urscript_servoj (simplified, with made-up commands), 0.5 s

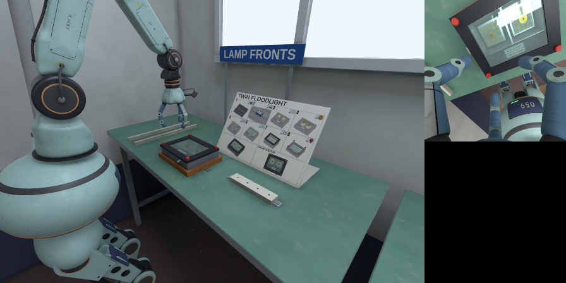R joints -4 10 129 -1 34 146, 352 28 168, 1 0 -100, -77 -64 -1, 79, tips 0 -48 147, 41 24 147, -41 24 147. Torso joints 291. Base. Camera -19 -722 450, 55 73 -41, 80 -61 -1
servoj([-0.0768, 0.1787, 2.2482, -0.0177, 0.5855, 2.5423])
rq_move(113)
set_thumb([0.000, -0.048, 0.147])
set_index([0.041, 0.024, 0.147])
set_middle([-0.041, 0.024, 0.147])
set_torso([0.291])
set_base([0.000, 0.000, 0.0000])

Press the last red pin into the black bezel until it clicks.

servoj([0.0655, 0.2312, 1.9620, 0.0046, 0.8213, 2.3702])
rq_move(112)
set_index([0.041, 0.024, 0.146])
set_middle([-0.042, 0.024, 0.147])
